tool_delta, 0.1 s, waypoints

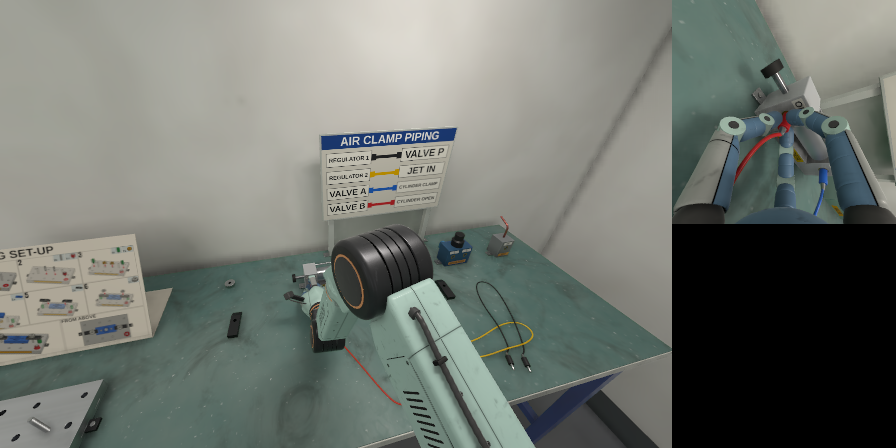R -80 631 587, -23 32 92, 80 -47 37, 9, tips 0 -11 145, 11 5 145, -11 10 146. Base. Head -13 33. Camera 1528, 0 55 83, 100 0 0

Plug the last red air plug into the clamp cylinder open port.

R498498499500500500512t500492500i506505500m493503500 B500500500 E497500
